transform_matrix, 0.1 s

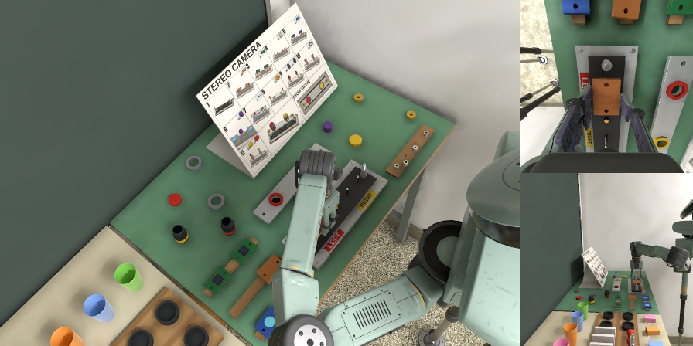R 528 -76 897, 0 0 -100, 96 -28 0, 43. Base. Camera 323 447 2007, 30 -45 -84, -91 -40 -11
matrix: 0.282 0.959 -0.003 0.528 0.959 -0.282 -0.002 -0.076 -0.003 -0.003 -1.000 0.897; gripper: 0.043
base: 0.000 0.000 0.000

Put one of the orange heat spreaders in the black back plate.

matrix: 0.283 0.959 -0.004 0.528 0.959 -0.283 -0.002 -0.076 -0.003 -0.003 -1.000 0.889; gripper: 0.035
